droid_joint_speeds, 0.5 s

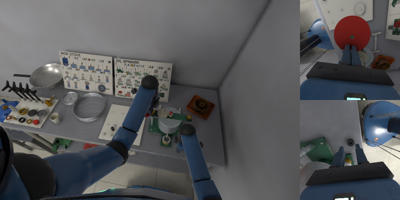R joints -17 1 87 0 -88 -70, 421 -114 65, 0 0 -100, -100 6 0, 35. L joints -16 21 92 0 -114 -98, 533 89 243, -1 0 -100, 92 -40 -1, 7. Torso joints 835. Base. Camera 102 13 951, 58 10 -81, 17 -98 0

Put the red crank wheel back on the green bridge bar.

[0.00, 0.00, -0.17, 0.00, 0.18, 0.01, 0.63, -0.21, 0.41, -0.48, -0.01, 0.07, 0.75, 0.99, 0.000, 0.000, 0.000, 0.000]
